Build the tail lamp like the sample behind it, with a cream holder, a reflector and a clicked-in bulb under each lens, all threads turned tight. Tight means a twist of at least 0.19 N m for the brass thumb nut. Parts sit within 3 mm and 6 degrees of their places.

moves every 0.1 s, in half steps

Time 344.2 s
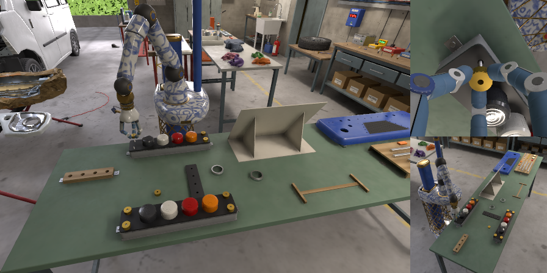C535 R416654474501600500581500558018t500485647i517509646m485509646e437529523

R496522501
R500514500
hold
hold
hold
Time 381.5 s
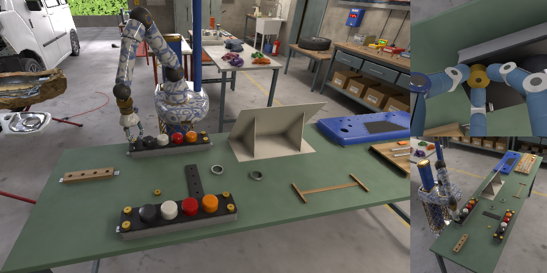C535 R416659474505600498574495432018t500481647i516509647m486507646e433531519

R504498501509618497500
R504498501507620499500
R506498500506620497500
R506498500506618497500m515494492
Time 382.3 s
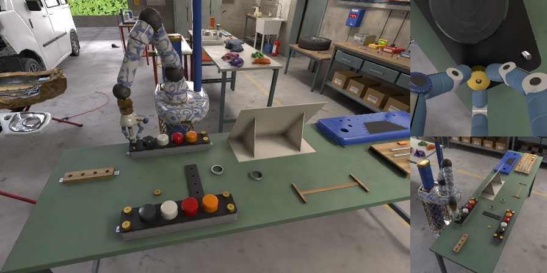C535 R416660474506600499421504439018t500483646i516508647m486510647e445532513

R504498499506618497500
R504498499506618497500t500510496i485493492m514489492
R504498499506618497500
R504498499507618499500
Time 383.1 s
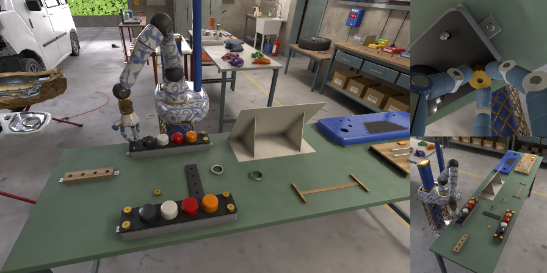C535 R416660474506600498453504588018t500484646i518507647m490514646e458536505

R503498497504572499500m508481492
R500500500500500500500i479500492
Ri479502492m505478492
hold
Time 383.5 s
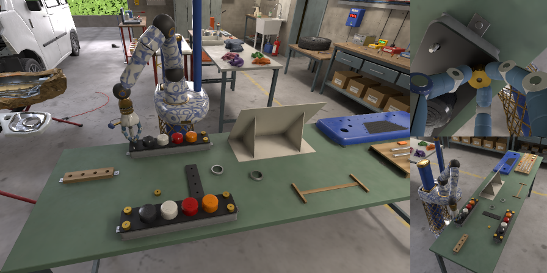C535 R416660475506600498472503596018t500483647i516508647m490513646e459536504

hold
hold
R501498499i484496493m508482492
R503494497t500505498i492499497m505493497
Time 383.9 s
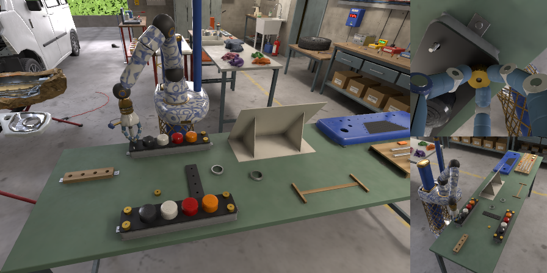C535 R416660475506600498472503596018t500483647i515510647m490512646e459536504

R501490496500492500500t500500499i500499500m500501500
R501492496499452501500t500499500i501500500m499500500
R500494497496406501500t500498500i501500499m499499499
R499498499494384503500t500497500i501500499m499500499
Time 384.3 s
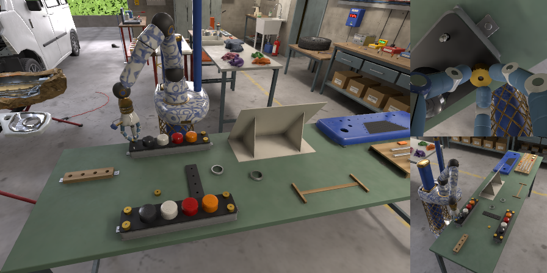C535 R416658474506600499441504581022t500482646i518512648m488514647e457535506

R499500499494380503500t500496500i502500499m498501499
R500500500493380501500m498502499
R500500500494380500500
R500500500493380501500
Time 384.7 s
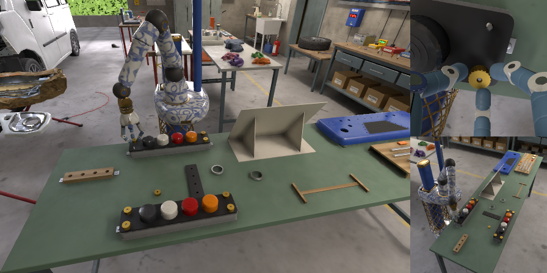C535 R416658474506600499400506506028t500478646i519512647m485515646e450532510

R500500500493382501500m498499500
R500498500494382503500
R500498500496380501500m497498501
R499500501494380500500m498498501
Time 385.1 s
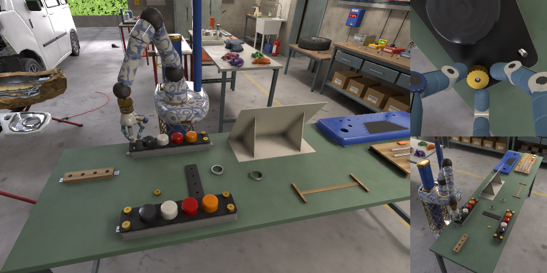C535 R417658474505600499432503427028t500478646i519512647m483514646e444531514

R499500501493382501500m498498500
R500500500493382501500i500499500m499498500
R501500499494382503500
R500500500494380503500
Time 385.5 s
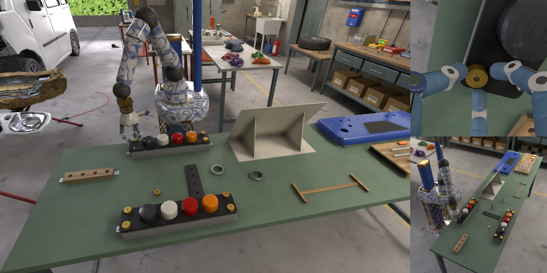C535 R416658474505600498513498401028t500478646i520511647m481512646e438531517

R499500501494380500500
R499504501494380500500
R500508500494390503500t500502500i497499500m502498500
R501508499496430501500t500505500i496498500m504497500
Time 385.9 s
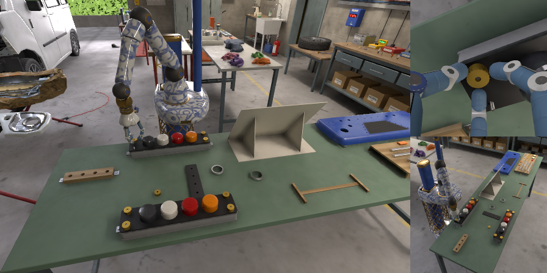C535 R416659474506600498583494445027t500478646i519511647m481511647e432531520

Ri496498500m504497500
R500502500500496500500t500499500i496497500m504497500
Ri498499500m504497500
Rt500506498i494497497m506497497
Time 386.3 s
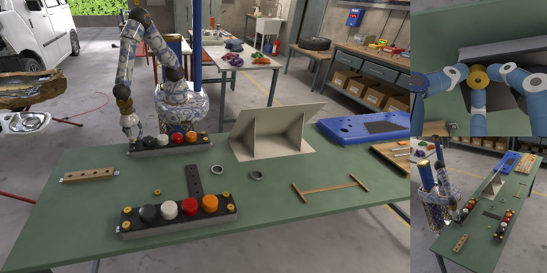C535 R416660474506600498589494455022t500479647i516509647m485508647e431532520

Rt500516493i482490489m517491489
R500500500500502500500t500520491i477487485m522488485
R500500500500510500500
R501500501501518499500
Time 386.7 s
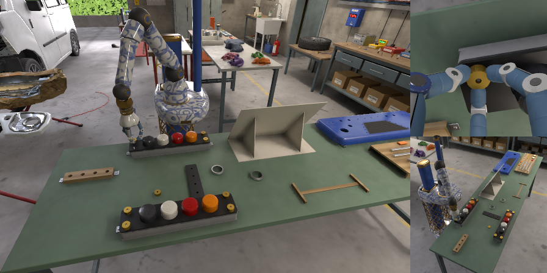C535 R416660474506600498588494452017t500482646i515509646m486508646e431532520

R501498501501522499500
R501498501501524499500t500520490i474486483m523486484
R501500501500526500500t500522488i471485480m525484482
R501500501500526500500t500524486i468485477m527482479
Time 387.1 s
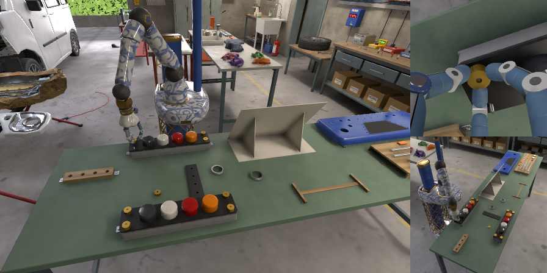C535 R416660474506600498579494439017t500482646i516507646m488509645e432532519

R503498503501524499500i467485476m525482479
R503498503501524499500i467487477m524482480
R504498501501518499500m524481480
R504498501501514499500
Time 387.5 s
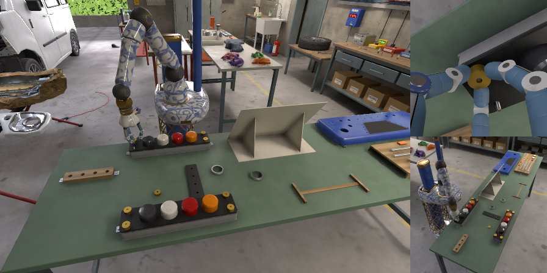C535 R416660474506600498569495427017t500482646i517506646m489510645e433532519

R503498500500510500500i466488476m524479480
R503498500500510500500
R503498500500510500500i465490477m523478480
R503498500500510500500
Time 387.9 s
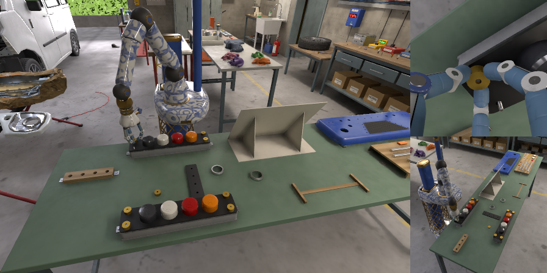C535 R416660474506600498563495423017t500482646i516505646m489510646e434532519

R501498499501514499500
R501498499501520499500t501524486i466492478m524477479
R501498499501524499500
R501498499500524500500t501524486i466494478m523476479
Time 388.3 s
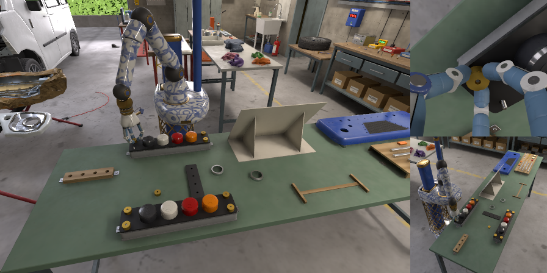C535 R416660474506600499553496416016t500483646i515504646m489511646e435532518

R501498499500520500500
R501498499500514500500t501524486i465496478m522474479
R500498497501510499500
R500498497501510499500t501524486i464497477m521473478
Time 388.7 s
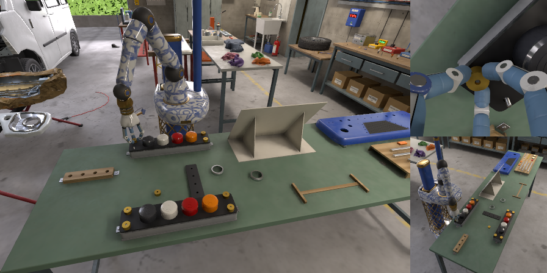C535 R416660474506600498544496410016t500483646i515504646m489511646e435532518

R500498497500510500500
R500498497500510500500t501524486i464498477m521472478
R500500500500498500500
Rt501524486i464499478m520471478
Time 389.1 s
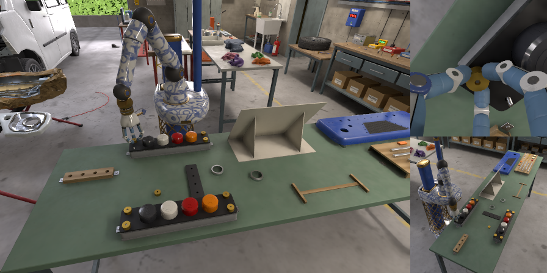C535 R416660474506600499542496409016t500483646i515504645m488511646e436532518

hold
Rt501523487i464500478m521470478
Rt501523487
R499496499t501515493i476498488m517482488
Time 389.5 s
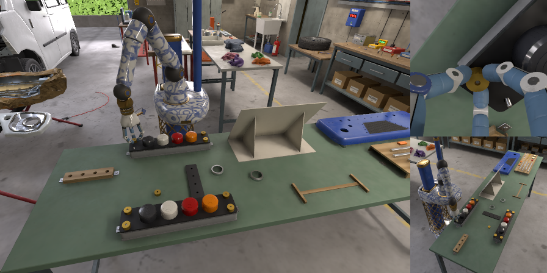C535 R417660474506600499544496410016t500483646i514505645m487511646e436531518

R499490499t500503499i496500499m503497499
R499486499t500499500i501500500m500501500
Rt500499499i501501499m499500499
R500492500t500499499i501501499m499500499
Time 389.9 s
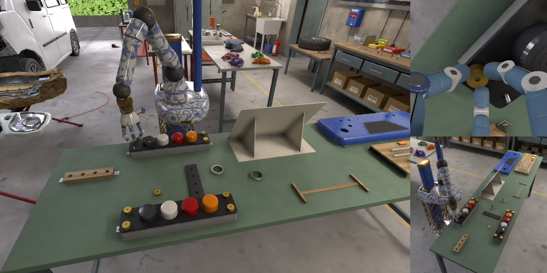C535 R416658474506600498543496410020t500481646i516506646m486512646e436531519

Rt500498500m498501500
Ri503502500m497501500
Ri502503500m496500500
R500500500t500499501i502504501
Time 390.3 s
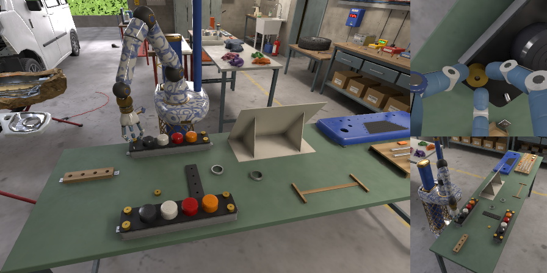C535 R416658474506600499543496410024t500479646i518507646m484513646e436531519

R500494500t500499501m497499501
R500478500i501502501
R503458494t500499500m499499500
R510440479
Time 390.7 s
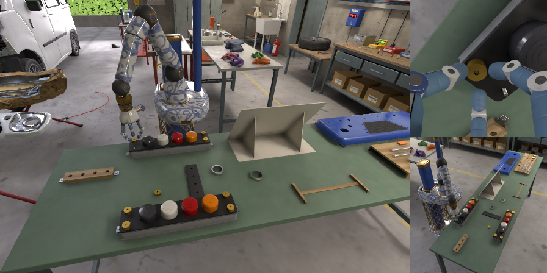C535 R417653474506600499543496410028t500478647i519510647m481512647e438529521

R521438462500496500500t500496500i503503500m497501500
R529462449500484500500t500495500i505503500m495503500
R534486435501472501500
R542498420500468503500
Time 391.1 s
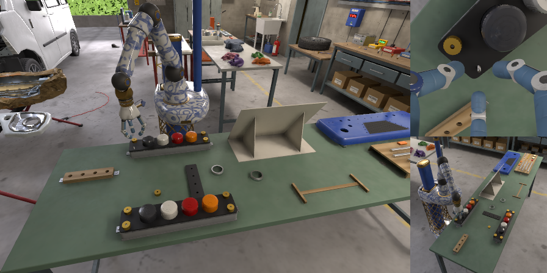C535 R422645464505600499552497415037t500473647i523513647m477513647e442528520

R550500406500470503500i501501500
R553500403499472501500
R552500404499470501500
R552500404497470503500
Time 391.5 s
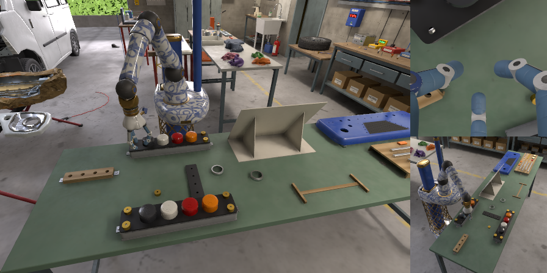C535 R433645443504600501570498428039t500473647i524514647m476514647e443535508

R552500404497470503500
R553500403499470501500
R552500404499470501500
R552502404497470503500
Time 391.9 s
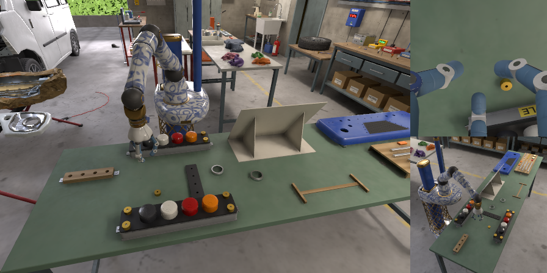C535 R443645423502600501584499446039t500473647i524514647m476514647e447547495

R549502410497470503500
R539502431497470503500
R529512446497474503500
R527536448499484501500
